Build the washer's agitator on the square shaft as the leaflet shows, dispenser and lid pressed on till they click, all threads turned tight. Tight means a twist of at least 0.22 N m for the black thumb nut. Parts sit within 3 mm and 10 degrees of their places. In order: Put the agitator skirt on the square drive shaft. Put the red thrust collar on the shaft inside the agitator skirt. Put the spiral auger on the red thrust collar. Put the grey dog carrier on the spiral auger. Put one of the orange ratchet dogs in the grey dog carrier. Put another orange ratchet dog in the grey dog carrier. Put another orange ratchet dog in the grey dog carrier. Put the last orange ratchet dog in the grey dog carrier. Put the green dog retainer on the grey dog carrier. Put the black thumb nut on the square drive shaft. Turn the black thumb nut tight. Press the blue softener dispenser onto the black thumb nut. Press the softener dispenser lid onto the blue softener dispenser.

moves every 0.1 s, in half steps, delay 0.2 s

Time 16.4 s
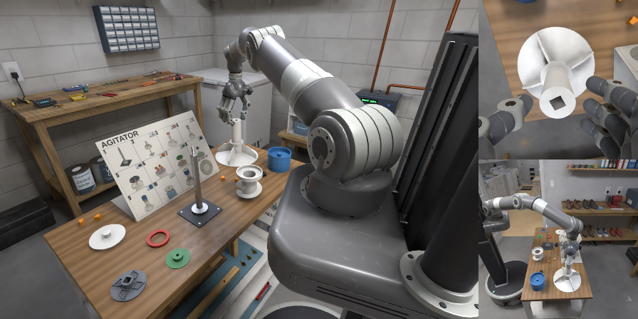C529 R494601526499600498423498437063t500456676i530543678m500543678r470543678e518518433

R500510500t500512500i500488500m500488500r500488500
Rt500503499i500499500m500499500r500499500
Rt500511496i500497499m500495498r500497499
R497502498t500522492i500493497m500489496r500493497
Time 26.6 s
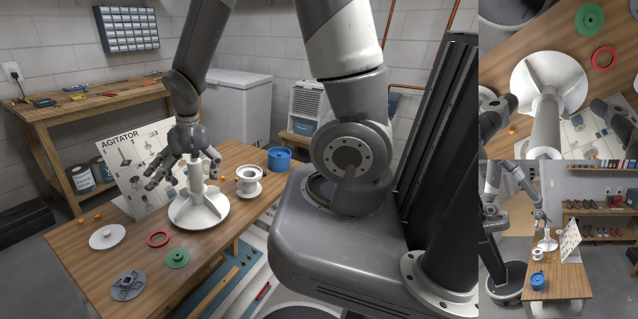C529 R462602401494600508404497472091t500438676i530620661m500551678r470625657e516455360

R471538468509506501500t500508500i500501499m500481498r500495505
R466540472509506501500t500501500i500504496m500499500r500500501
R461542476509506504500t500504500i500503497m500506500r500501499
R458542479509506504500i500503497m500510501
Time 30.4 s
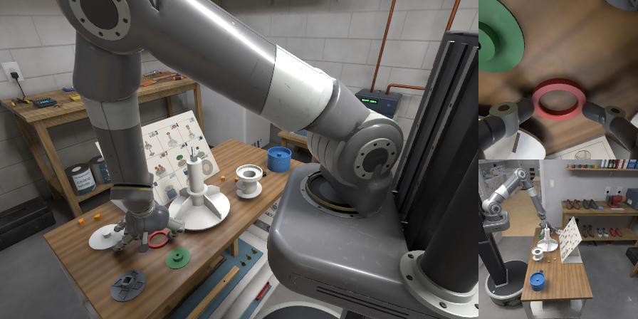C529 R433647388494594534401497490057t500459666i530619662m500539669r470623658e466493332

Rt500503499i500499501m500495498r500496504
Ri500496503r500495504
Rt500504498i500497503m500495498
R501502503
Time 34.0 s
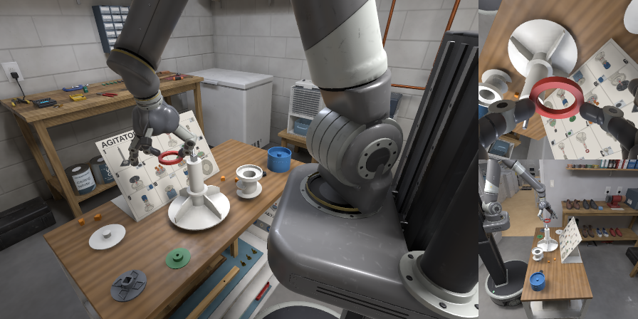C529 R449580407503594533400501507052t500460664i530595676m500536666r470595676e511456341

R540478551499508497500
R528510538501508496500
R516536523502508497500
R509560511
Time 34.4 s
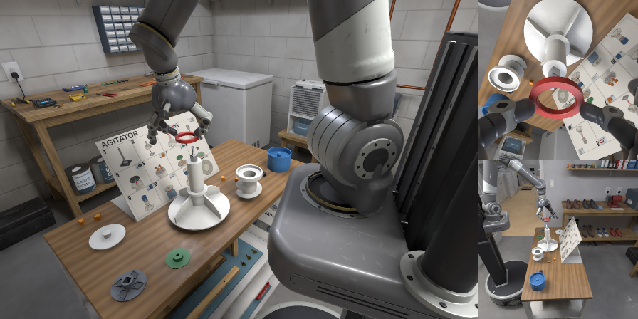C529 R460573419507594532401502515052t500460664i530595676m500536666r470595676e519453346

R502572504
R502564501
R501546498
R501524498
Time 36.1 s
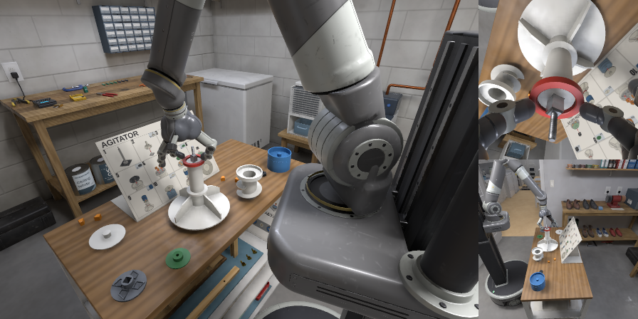C529 R461595421509594533401503517052t500460664i530595676m500536666r470595676e502460347

hold
hold
R501516498503500502500
R501534498507500500500e466518482
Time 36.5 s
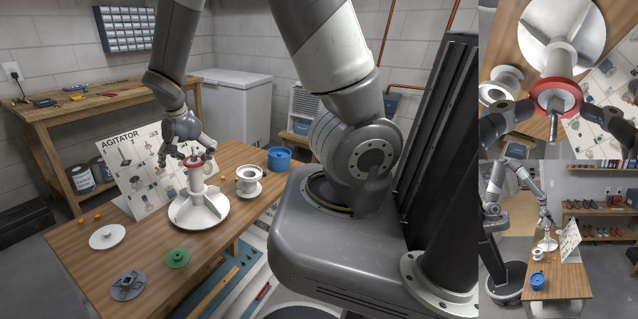C529 R461595421509594533401503517052t500460664i530595676m500536666r470595676e502460347

R498546499511500498500e449530473
R498552499513500499500e444536469
R501554498510500499500
R500554500
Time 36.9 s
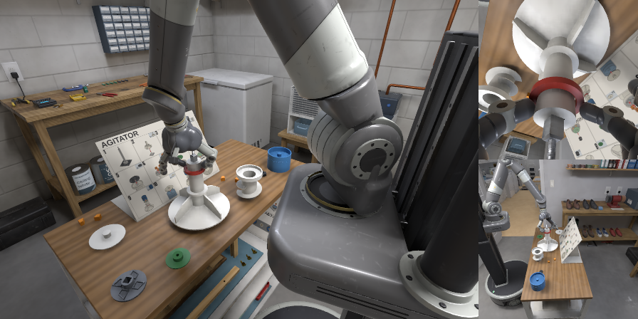C529 R461604421509591540401503517052t500460664i530595676m500536666r470595676e492466342

R500554500
R500550500
R500540500
R500530500
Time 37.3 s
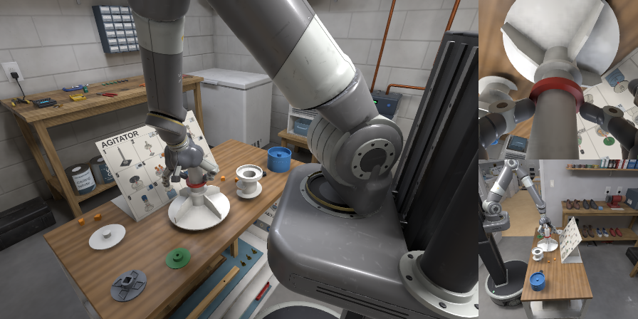C529 R461616421510591541402503517052t500460664i530595676m500536666r470595676e482473342

R500514500
hold
R500500500
hold
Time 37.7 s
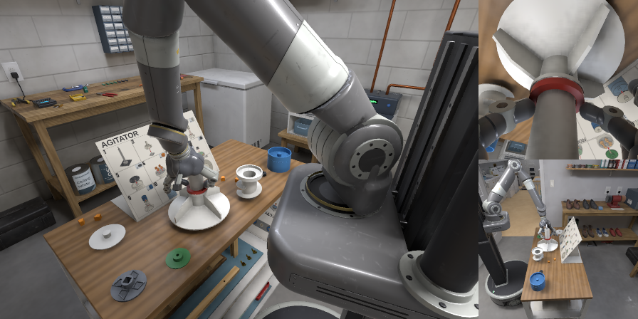C529 R461620421509591541401502517052t500460664i530595676m500536666r470595676e479476343

Rt500511497m500484495
Rt500504503i500505498m500492502r500504498
Rt500484513i500513493m500514513r500514492
Rt500460514i500517491m500534515r500519489
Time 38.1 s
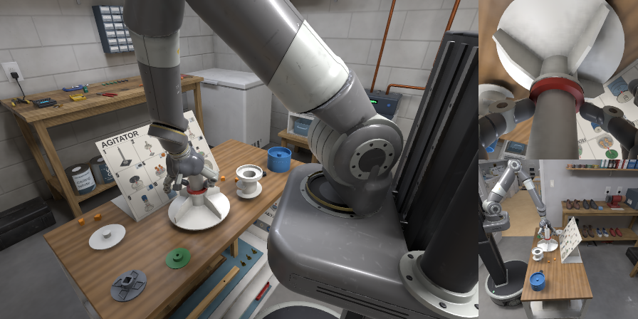C529 R461620421509591541401502517052t500460665i530596675m500535666r470596676e479476343

Rt500453509i500522486m500548509r500520487
Ri500516489m500534501r500517487
Rt500484498i500511491
Rm500511498
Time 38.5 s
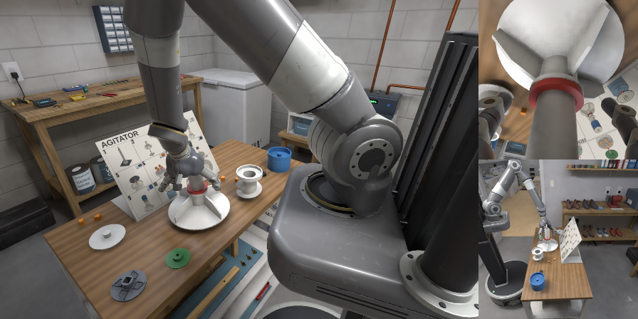C529 R461621421509591541401502517141t500416679i530620661m500580681r470619662e479476343

Rt500496499m500507498
R500496500t500500498m500498498
R500474500t500508498m500489499
R502450501497500501500t500509499m500489500
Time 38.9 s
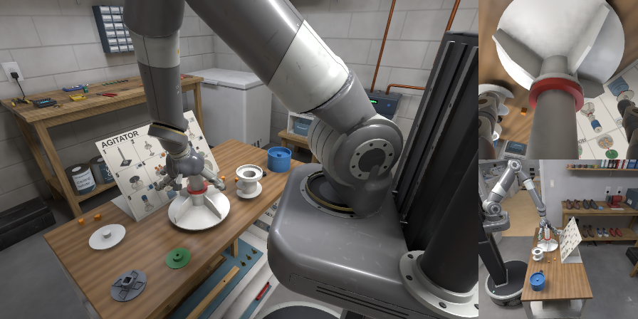C529 R461620421509591541401502517152t500411677i530623659m500588679r470624657e480476343

R503442507494500501500t500510499m500489500
R505444521492500502500t500508500m500488500
R510450546489500502500t500507500m500496500
R521456569486500503500t500506500m500496500
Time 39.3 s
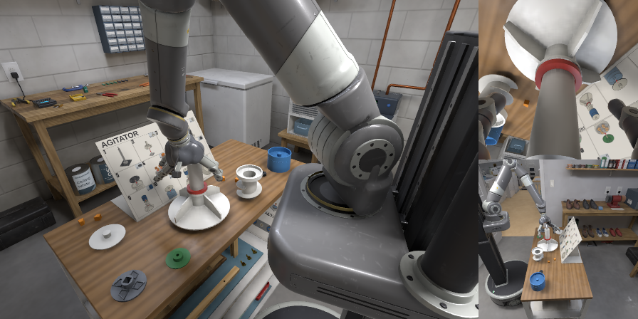C529 R461610422508592539401502517130t500422676i530623659m500574678r470625657e487469344

R537466581486500503500t500498500m500497500e537484566
R547472580485500504500m500499500e530492556
R557480570485500504500t500502499m500499500e536492561
R572488561485500504500t500505499m500499500
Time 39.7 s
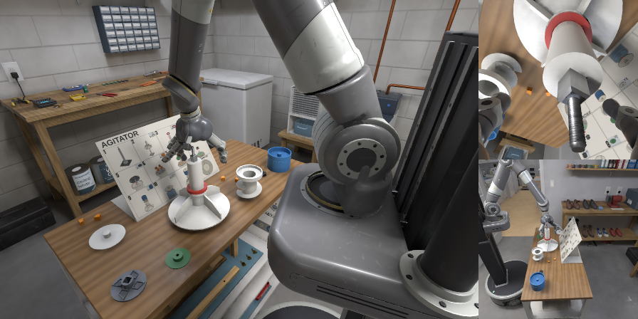C529 R469600439506596528401501516121t500424677i530623659m500568678r470625657e499463360

R584496547485500504500t500503500m500496500
R591504530482500505500t500508501i500499501m500486501r500496504
R591516511483500503500t500501500i500502498m500499500r500500501
R592526497485502504500t500501500m500504500
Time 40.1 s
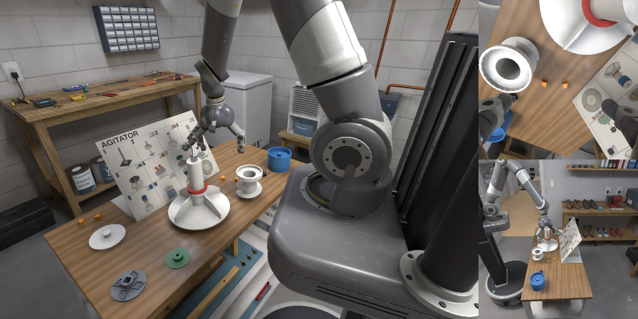C529 R487599449502599516401500516111t500429676i530623659m500563678r470624657e510461373

R580536489487502505500r500501499
R564544483488500504500i500503497r500501499
R542546487489500502500r500502498
R522542493490500501500
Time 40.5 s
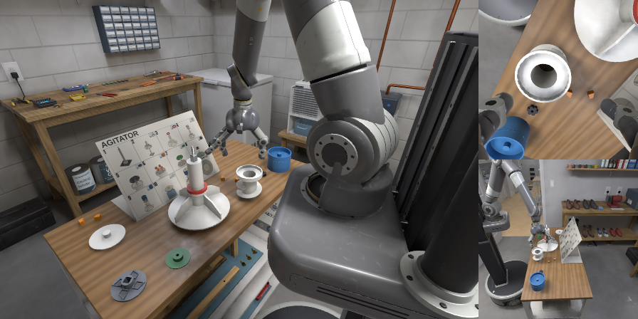C529 R503606447499600506401498516113t500430676i530622659m500567679r470623659e516461379

R508526496494500501500
Rr500503497
R501500498500500500500
hold
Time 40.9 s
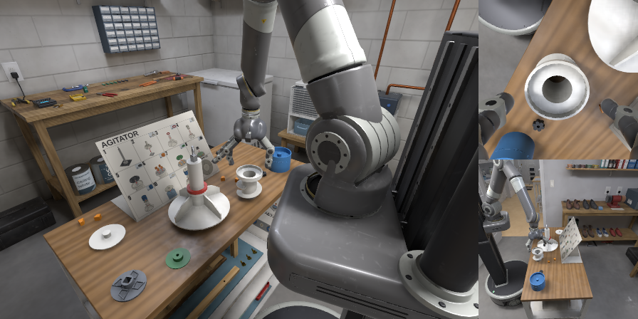C529 R507613445498600500401498516113t500431676i530622659m500567679r470622659e517464387

hold
R500510500
R500522500
R500532500
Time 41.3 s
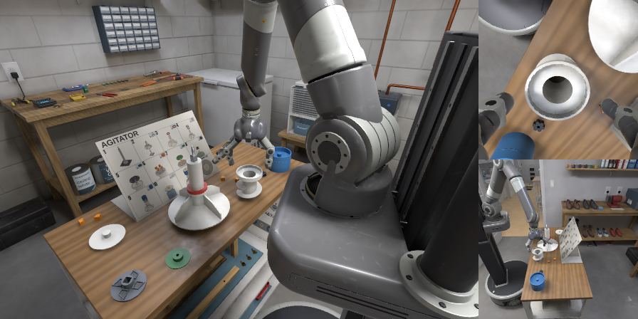C529 R507614445498600501401498516113t500431676i530622659m500567679r470622659e517465388

R500534500t500502500i500503498m500499500r500502498
R500532500t500505500m500496500
R501526498
R501516498m500496500r500503497
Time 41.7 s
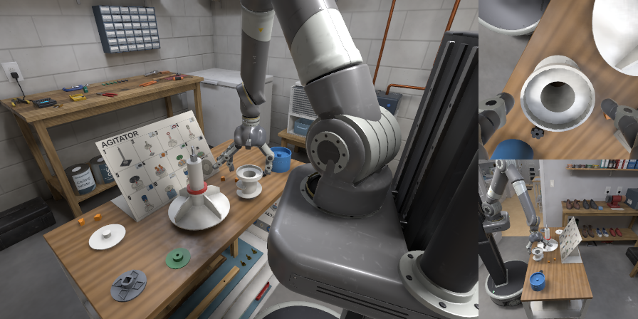C529 R507621445498600500401498516112t500431676i530623658m500567678r470622660e515467392

Rm500496500
Rt500502500m500496500
Rt500503500m500496500
Rt500503500m500496500
Rt500503500m500496500
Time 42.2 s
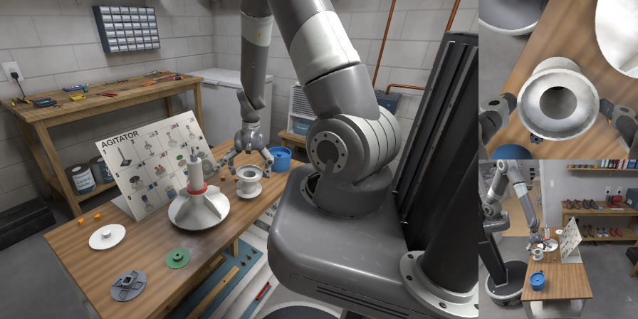C529 R507624445498600500401498516102t500436676i530625657m500560678r470621660e515469395

Rt500503500m500496500
Rt500504500m500501500
Rt500502500m500496500
Rt500513500i500495504m500478498r500501499
R500498500t500524498i500493506m500460493r500497502
R500478500t500530497i500492506m500455491r500494505
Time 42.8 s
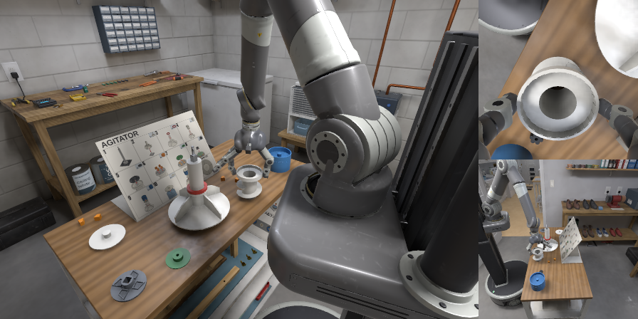C529 R507624445498600501401498516095t500439676i530624657m500557678r470621661e515469395

R500452500i500492506r500494505
R500426500t500533496i500492506m500454490r500496503
R498406499i500492505r500496503
R494396498i500492505r500496502
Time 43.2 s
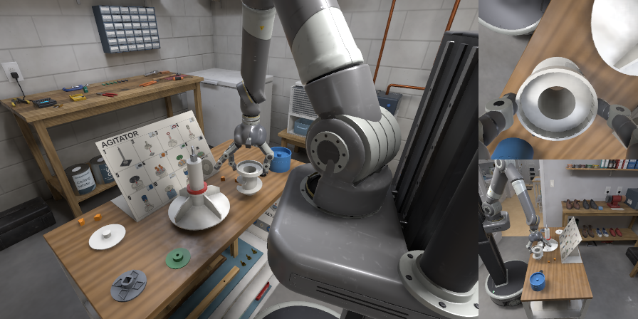C529 R507616445498600501401498516091t500440676i530615665m500554678r470613667e516467391

R491394496i500492505r500497502
R484396492i500492505r500498501
R477398487i500492504r500495503
R470400484i500492504r500496502
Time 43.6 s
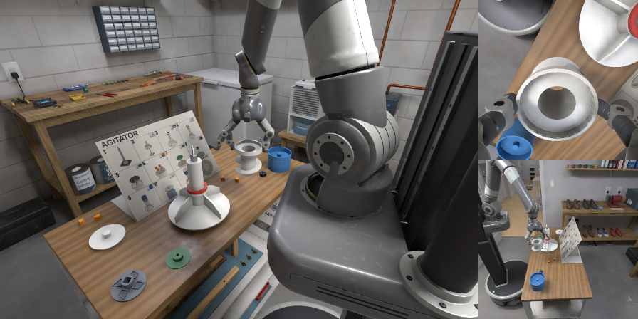C529 R505591444498600501401498516091t500440676i530603672m500554678r470608670e526455372

R462402482i500494503r500496502
R454408476r500497502
R445414470r500496502
R436422466
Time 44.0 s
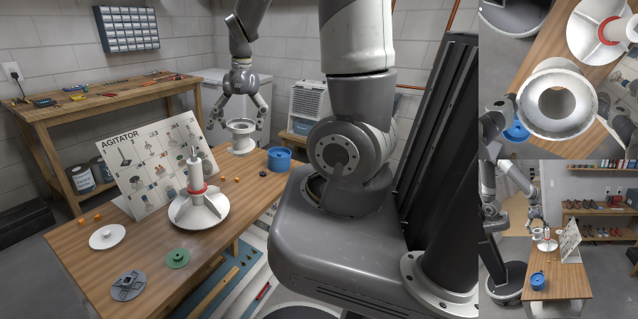C529 R497569439498600501401498516091t500440676i530595676m500554678r470603673e534451360

R426430462
R420444458m500453489r500498501
R415456455
R415474455
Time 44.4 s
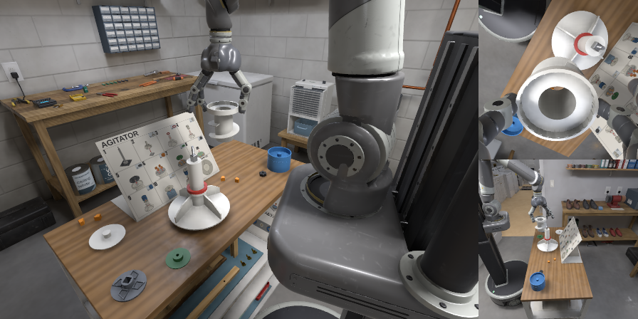C529 R481554431498600501401498516091t500440676i530595676m500555678r470599675e536450355

R418492457
R437512468
R461528479
R482548490
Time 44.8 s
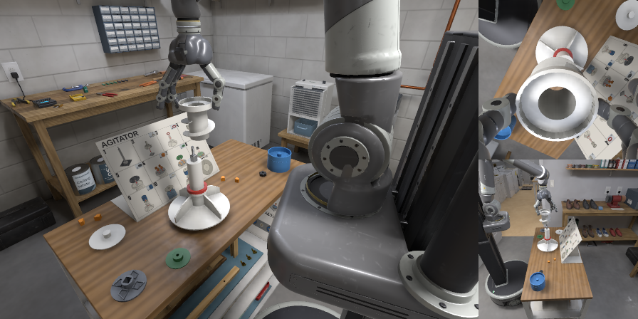C529 R464551422499600501401499516091t500440676i530595676m500555678r470598675e531451356

R495566497
R500564500
R502550501
R503528499
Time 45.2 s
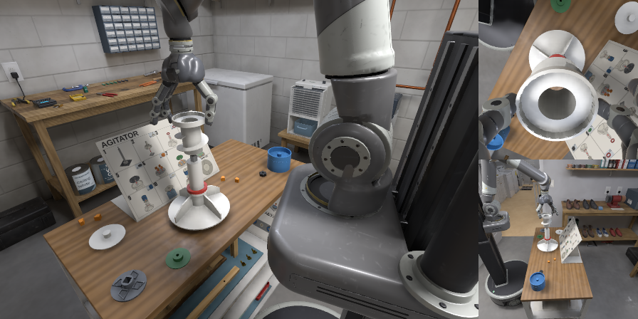C529 R461564421499600500401499516091t500440676i530595676m500555678r470598675e526452359

hold
hold
hold
R498502499
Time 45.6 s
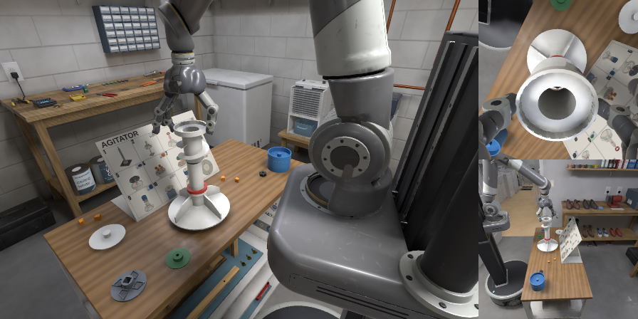C529 R462568421498600500401498516091t500440676i530595676m500555678r470598675e525453359

R496506499
R496510499
R498512499
R501512498
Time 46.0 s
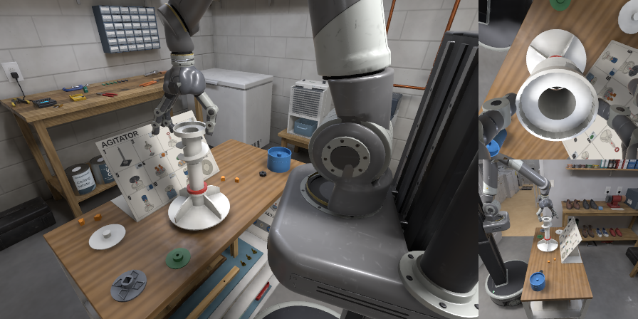C529 R461569421498600501401498516091t500440676i530595676m500555678r470598675e524453360

R502510501
R502506501
R500502500
hold
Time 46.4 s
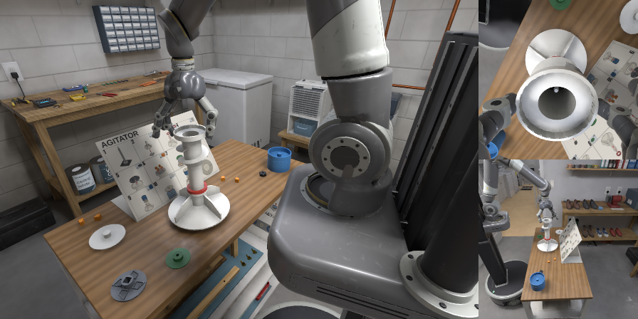C529 R461572421498600500401498516091t500440676i530595676m500555678r470598675e523453360

hold
R500518500
R500540500
R500556500
R500564500e464514514
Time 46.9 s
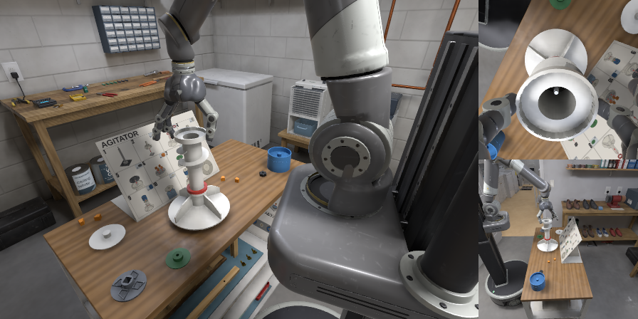C529 R461576421498600500401498516091t500440676i530595676m500555678r470598675e521454362

R500564500
R500560500
R502548501
R502534501
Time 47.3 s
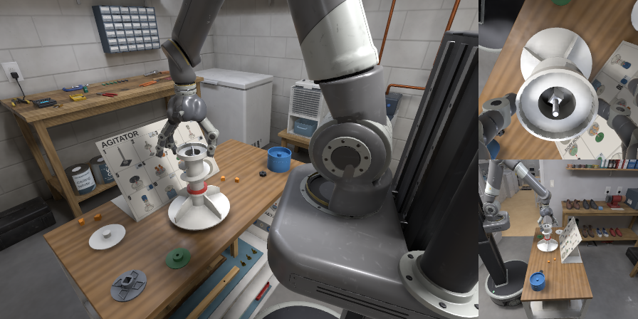C529 R461591421499600500401499516091t500440676i530595676m500555678r470598675e513457366

R501516498
R501504498
hold
hold
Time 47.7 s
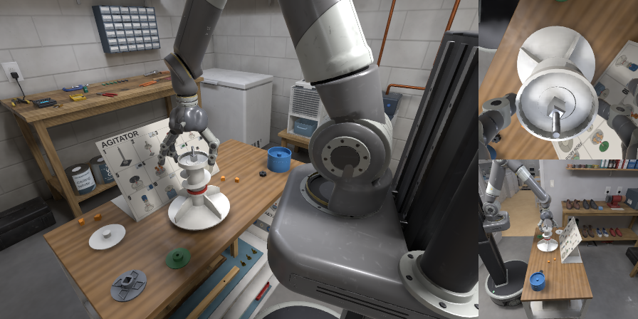C529 R461595421498600501401498516091t500440676i530595676m500555678r470598675e511459367

R500500500t500516499m500476497
Rt500501500m500500501
Rt500499500m500501500
Rt500497500m500502500
Rt500496501m500502500
Rm500502500
R500498500
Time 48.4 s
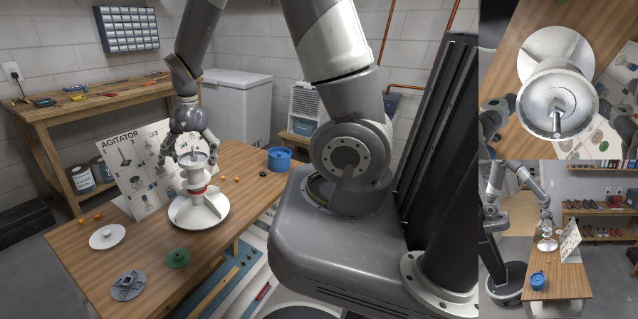C529 R461595421498600501401498516096t500438676i530595676m500558678r470598675e511459367

R500494500t500497500i500514492m500508500r500513492
R500476500t500497499i500517491r500520488
R498456499t500493499i500527482m500495500r500524483
R495456487500502500500t500501499m500489500
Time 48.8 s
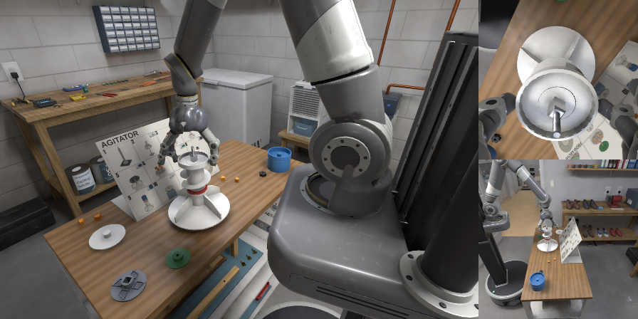C529 R461594421498600500401498516106t500434677i530602673m500563678r470605672e512458366

R487470472498506499500t500502500m500488500
R473492448498512499500t500504500m500488500
R459510424500516500500t500507500m500488500
R457526413500518500500t500511500m500488500
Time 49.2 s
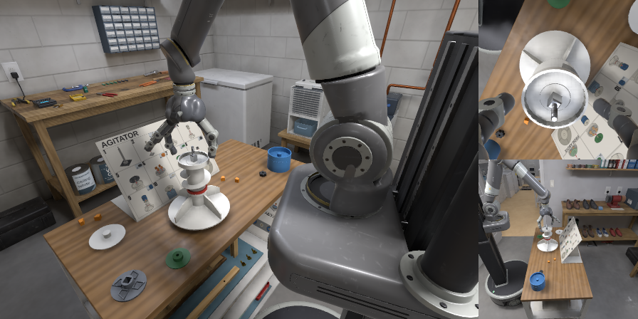C529 R460586418498600500402498518099t500432676i530624658m500555678r470624658e516456363

R457534410500520500500t500512500m500488500
R456540412500520500500t500511500m500488500
R456542415500522500500t500510500m500495500
R458546416499524502500t500511500m500495500
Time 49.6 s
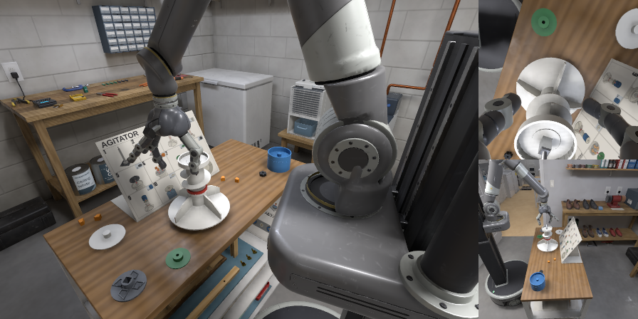C529 R450591400498600501405498532076t500441676i530625657m500540678r470624657e512456358

R459548417499524502500t500511500
R461550418499526502500t500512500
R460554420499526502500t500512500
R462558421500524500500t500503499i500499501m500494499r500499500
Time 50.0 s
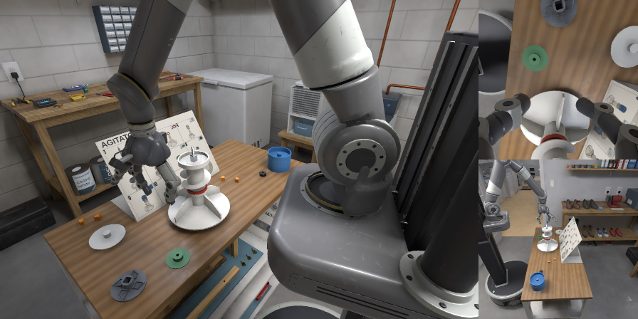C529 R440601381499600501413499549056t500454676i530625657m500533678r470624657e503460352

R462562424500524500500t500510497i500494505m500483495r500495505
R463566429501524503500t500503499i500499500m500497499r500501500
R467568434501522503500t500503500i500502498m500506501
R474566446499520502500t500500501i500504497r500502498
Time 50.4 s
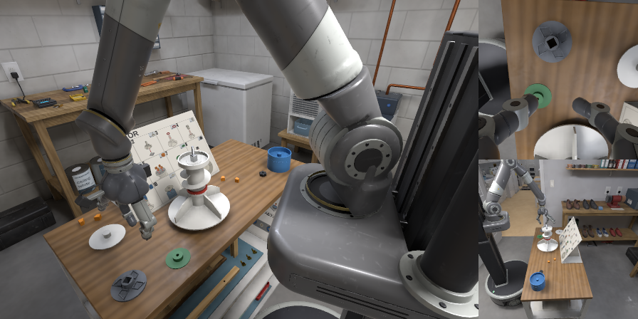C529 R431615363500600501424499565039t500463675i530623658m500525677r470623658e490467344

R481564461499518502500
R488554478499516502500r500502498
R495540489499514502500
R499522497
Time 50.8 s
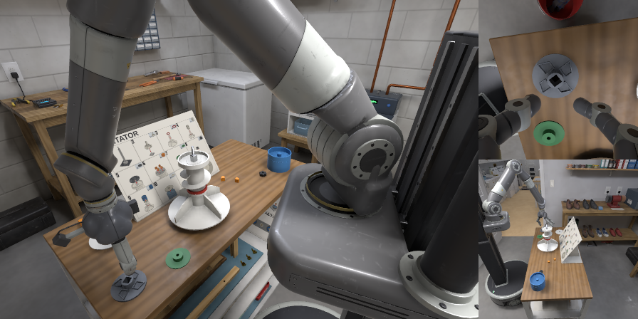C529 R425630351500600502436499577041t500466675i530625656m500530678r470622659e478478337

R500506500
hold
hold
R500512500
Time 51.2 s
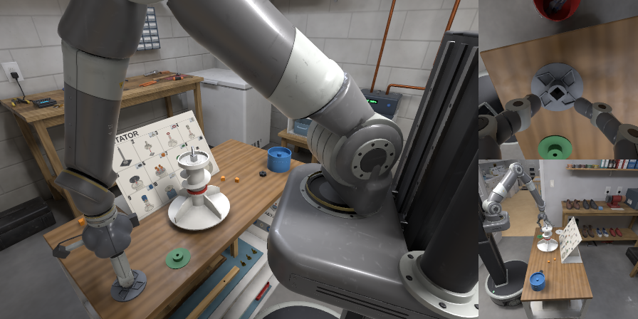C529 R424635350500600501441499581042t500466676i530625657m500531678r470622659e474482336

R501526498
R501530498r500503497
R500528500t500504500m500497500r500502498
R499524502m500496500
